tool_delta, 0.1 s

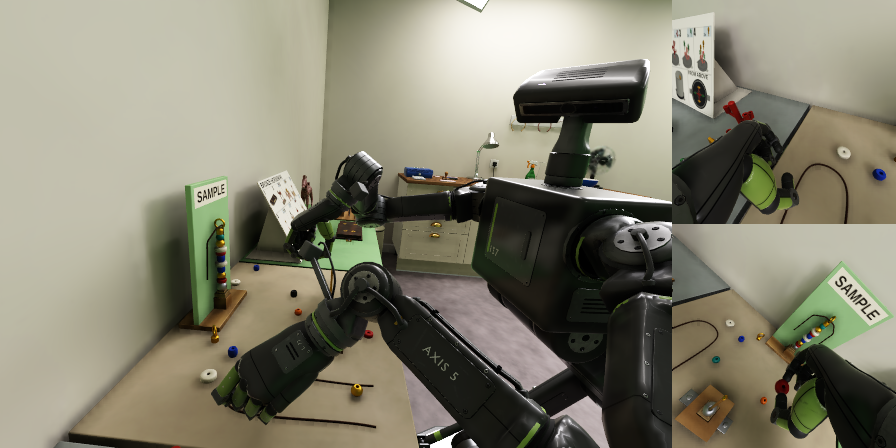R -44 253 619, 0 100 0, -100 0 -6, 9, tips 17 29 107, 18 61 108, 6 44 66, -10 42 58, -22 41 53. L -95 340 352, -35 87 36, 72 0 69, 18, tips 17 -24 107, 17 -71 108, 6 -44 75, -10 -40 66, -21 -39 59. Base. Camera 408, 2 26 96, 100 -6 0

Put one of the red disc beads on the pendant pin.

R529476482500500483491t500503498i501495498m500500500r500500501l500500500 L500500500500500500501t501501500i500500500m500500500r499500500l501500501 B500500500
